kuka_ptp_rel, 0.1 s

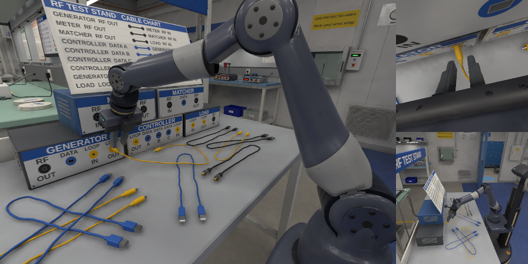R joints -19 38 64 -10 54 22, 650 169 83, 42 0 -91, 2 -100 1, 22. Torso joints 376. Base. Camera 86 426 319, 63 -71 -33, -74 -67 2

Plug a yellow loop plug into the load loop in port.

PTP_REL {A1 2.27, A2 -3.11, A3 4.76, A4 3.38, A5 -3.18, A6 -10.88}
